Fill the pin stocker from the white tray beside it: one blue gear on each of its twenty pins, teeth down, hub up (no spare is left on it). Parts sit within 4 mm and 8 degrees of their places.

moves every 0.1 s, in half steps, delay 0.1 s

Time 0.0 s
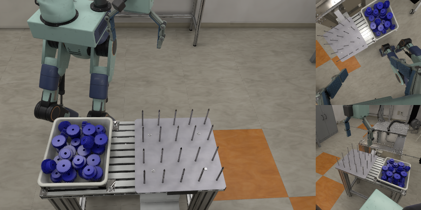C550 R488625418499600500402499520138e424519466

hold
R500494500
R500480500e500482500
R500464500e500464500
R500456500e500456500
R500458500e500458500
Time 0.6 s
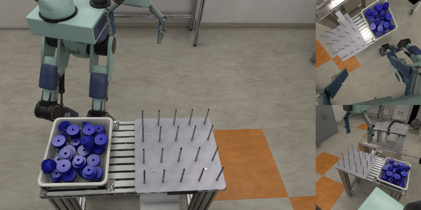C550 R488618418499600500402499520138e424513467

R500464500e502460498
R500480500e502474498
hold
hold
R500500500
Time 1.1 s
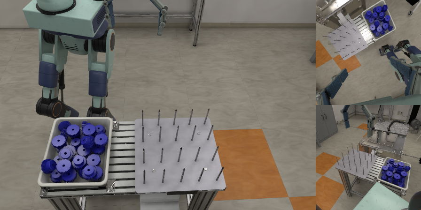C550 R488613418499600500402499520138e424508466

hold
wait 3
Re493500491
hold
hold
hold
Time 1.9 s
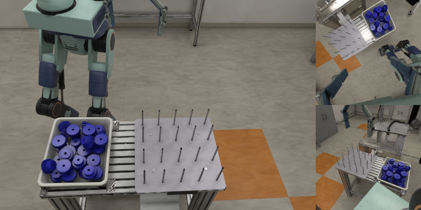C550 R488613417499600500402499520138e423508465

R500500500
hold
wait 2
B500502501
B500505502
B500509504
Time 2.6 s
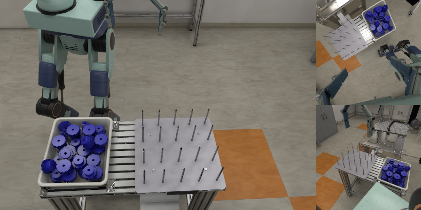C550 R489613418499600500402499520138e424508465

B499514506
B499518508
B499521509
B499523510
B498526511
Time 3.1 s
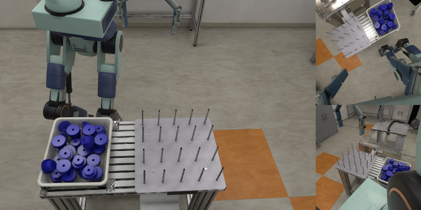C550 R501613419499600500401499517138e435508464

B498529513
B498532514
B499533515
B499534515
B498536516
